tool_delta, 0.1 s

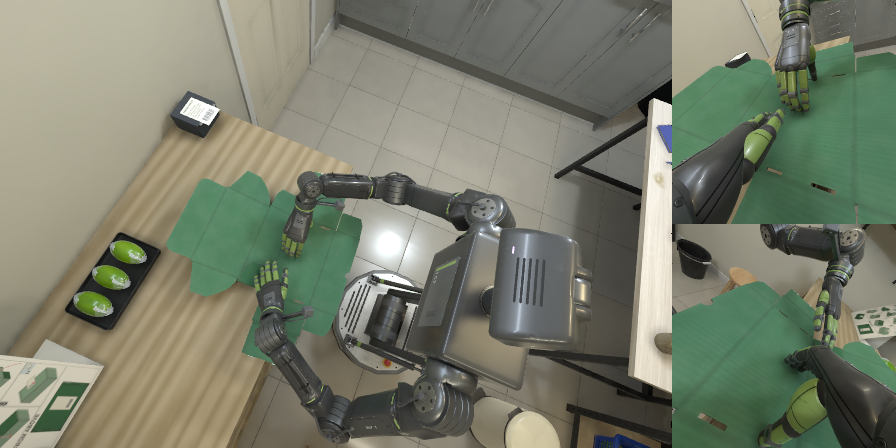R -27 1019 286, -2 100 -2, -31 -3 -95, 96, tips 16 -11 123, 21 106 124, 4 106 126, -13 107 122, -28 105 102. L -79 1015 106, 19 98 10, 38 3 -93, 30, tips 55 -104 74, 27 -143 97, 4 -153 101, -17 -144 100, -40 -123 85. Base. Camera 1885, 8 94 32, 100 -9 0

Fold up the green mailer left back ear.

R502499515503502500500t496504501i500500500m498505500r500500500l500500500 L487486461500500500501i500500500m500500499r499498495l500500500 B500500500
